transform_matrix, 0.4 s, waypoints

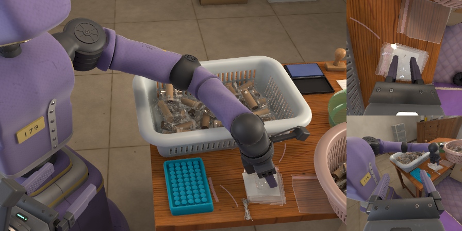R 353 -93 267, -21 98 -7, 98 20 -5, 68. L 523 296 25, 31 29 -90, 69 -72 0, 26. Camera 676 -238 707, -46 56 -69, 77 64 0
right matrix: 0.030 0.978 -0.208 0.353 0.078 0.205 0.976 -0.093 0.996 -0.045 -0.070 0.267; gripper: 0.068
left matrix: 0.652 0.692 0.310 0.523 0.627 -0.722 0.292 0.296 0.426 0.005 -0.905 0.025; gripper: 0.026

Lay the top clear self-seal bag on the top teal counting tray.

right matrix: 0.029 0.978 -0.208 0.353 0.078 0.205 0.976 -0.093 0.997 -0.044 -0.070 0.267
left matrix: 0.654 0.692 0.305 0.522 0.625 -0.722 0.297 0.297 0.426 -0.004 -0.905 0.018
